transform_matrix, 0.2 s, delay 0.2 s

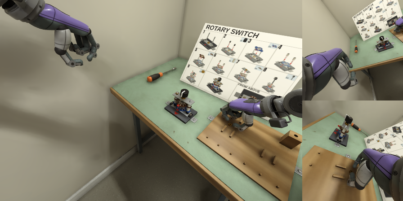R 580 -110 5, 0 0 -100, 63 78 0, 9, tips 18 30 106, 18 64 108, 6 43 74, -10 40 66. L 401 335 235, 0 0 -100, -100 7 0, 7, tips 18 -31 107, 18 -63 108, 6 -43 74, -10 -40 66. Base. Head 25 42. Camera 181 35 394, 67 31 -67, 42 -91 0
right matrix: -0.780 0.626 0.001 0.580 0.626 0.780 0.001 -0.110 0.000 0.001 -1.000 0.005; gripper: 0.009; thumb: 0.018 0.030 0.106; index: 0.018 0.064 0.108; middle: 0.006 0.043 0.074; ring: -0.010 0.040 0.066
left matrix: -0.074 -0.997 0.001 0.401 -0.997 0.074 0.001 0.335 -0.001 -0.001 -1.000 0.235; gripper: 0.007; thumb: 0.018 -0.031 0.107; index: 0.018 -0.063 0.108; middle: 0.006 -0.043 0.074; ring: -0.010 -0.040 0.066
base: 0.000 0.000 0.000
head: 0.436 0.734

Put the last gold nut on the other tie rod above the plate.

right matrix: -0.780 0.626 0.001 0.580 0.626 0.780 0.001 -0.109 0.000 0.002 -1.000 -0.007; middle: 0.006 0.044 0.075; ring: -0.010 0.040 0.067
left middle: 0.006 -0.044 0.074
